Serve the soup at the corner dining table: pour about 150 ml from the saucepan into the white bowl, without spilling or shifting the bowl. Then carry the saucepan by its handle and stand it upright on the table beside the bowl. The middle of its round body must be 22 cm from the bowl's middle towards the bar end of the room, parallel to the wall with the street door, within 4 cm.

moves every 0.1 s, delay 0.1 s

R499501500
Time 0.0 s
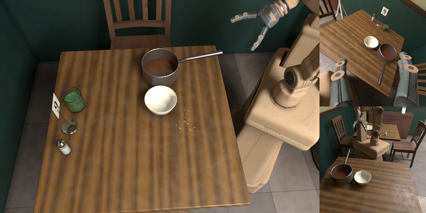C559 R578671431422555471447466578106t500437622i510562623m490562623e637642396

R497504502499500500500t500506500i500494500m500494500
R495508504498500500500t500512500i500489500m500489500
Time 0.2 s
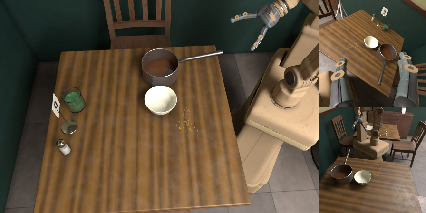C559 R578672431422555470447466578106t500438623i510561624m490561624e636642396

R490514509496501501500t500511500i500489500m500489500
R485520513495501502500t500509499i500490499m500490499
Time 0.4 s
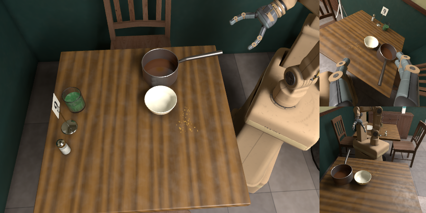C559 R576674433421553469448468579091t500447623i510552624m490552624e636642399

R481527517493502501500t500507499i500490499m500490499
R478532520492504501500t500506500i500489500m500489500
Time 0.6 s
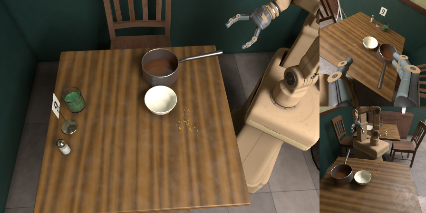C559 R572680436420551467449472581080t500451622i510546623m490546623e634641405

R475535522492506501500t500506500i500488500m500488500
R474537521492507501500t500506500i500488500m500488500
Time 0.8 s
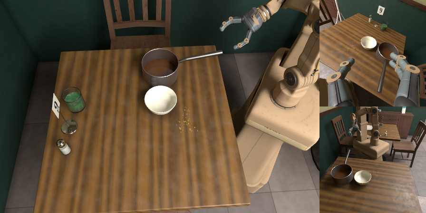C559 R568685440419548466451476584073t500454622i510541623m490541623e632642409

R474539520493508500500t500507500i500488500m500488500
R474540518493509500500t500508500i500495500m500495500
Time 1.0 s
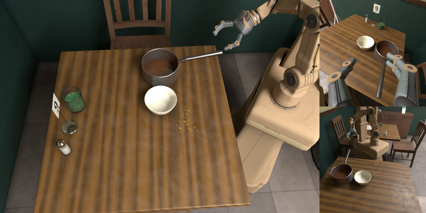C559 R562693444417546467455481587062t500458622i510534623m490534623e629643417

R475540517493510499500t500509500i500495500m500495500
R475541516494511498500t500509500i500496500m500496500
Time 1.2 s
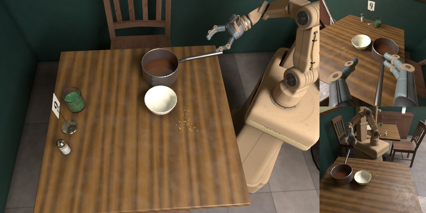C559 R555704449415544471462488592052t500464622i510530623m490530623e623648427

R476540515495511498500t500504500
R477539513495511497500t500505500i500498500m500498500
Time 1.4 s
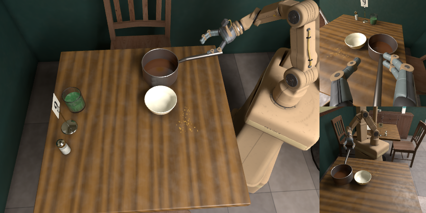C559 R550712453414544476469492595045t500468622i510527623m490527623e618652432

R480535511495511497500t500502500i500498500m500498500
R484529508496510498500t500508499i500494499m500494499
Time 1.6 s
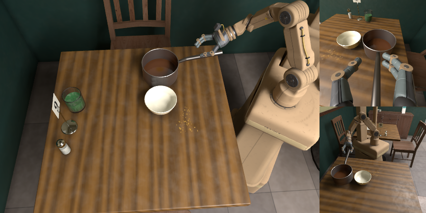C559 R545720455413545480477497597042t500470622i510527623m490527623e614656436

R488522506498507498500t500502500i500499500m500499500
R492514504499504498500t500501500i500502500m500502500
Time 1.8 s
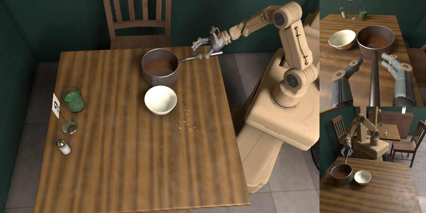C559 R543725457413546484482500598036t500473622i510524623m490524623e611658437

R496507502500503499500i500503500m500503500
R499503500
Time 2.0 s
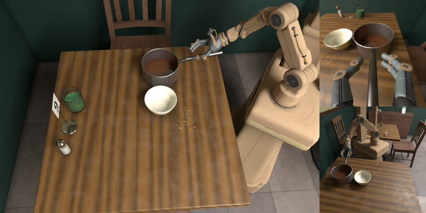C559 R542727457413547486484500599039t500473622i510526623m490526623e610659438

hold
hold
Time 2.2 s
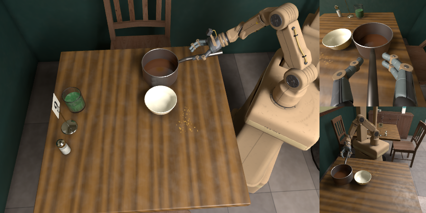C559 R542727457413547486484500599039t500473622i510527623m490527623e610659438

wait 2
R499502500
hold
R499502499
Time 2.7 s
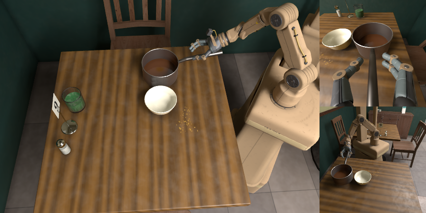C559 R542727457413547486484500599040t500473622i510527623m490527623e610659438

hold
hold
Rt500501500
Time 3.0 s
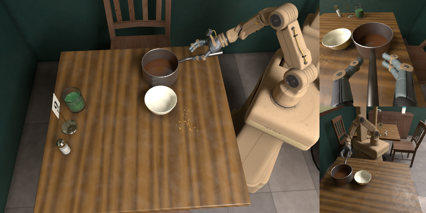C559 R541727457413547486484500599040t500473622i510527623m490527623e610659438

R499505499t500505500i500495500m500495500
R498509499
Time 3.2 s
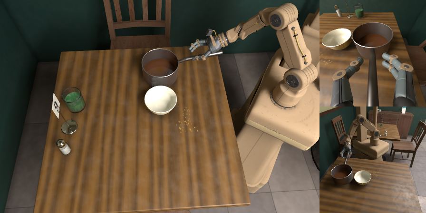C559 R541727457413547486484500599039t500473622i510527623m490527623e610659438

R497514498t500505500
R497516498t500505500i500496500m500496500
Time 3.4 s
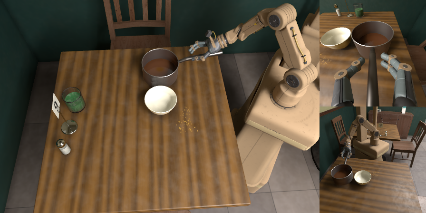C559 R541730457413547486484500599031t500477622i510523623m490523623e609661439

R498514499499500500500t500505500i500496500m500496500
R499510499t500505500i500496500m500496500
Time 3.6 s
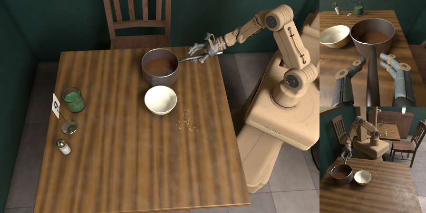C559 R540733457413547486484500599025t500481622i510520623m490520623e608663440

R499506499t500505500i500496500m500496500
Rt500505500i500496500m500496500
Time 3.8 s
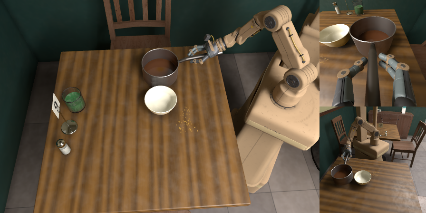C559 R540734457413547486484501599020t500483622i510518623m490518623e607664441

Rt500503500i500496500m500496500
Rt500499500i500496500m500496500
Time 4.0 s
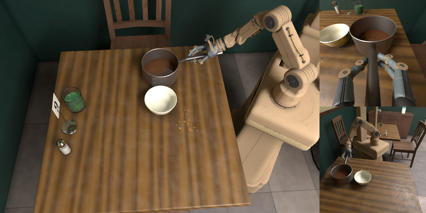C559 R540734457413547486484501599017t500484623i510516623m490516623e607664441

Ri500498500m500496500
Ri500501500m500496500
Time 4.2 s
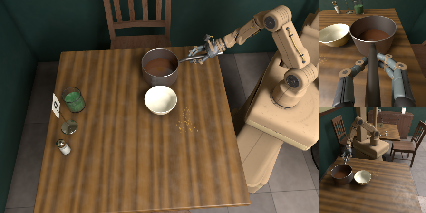C559 R540734457413547486484501599017t500483623i510515623m490514623e607664441

Rm500496500
Rm500496500
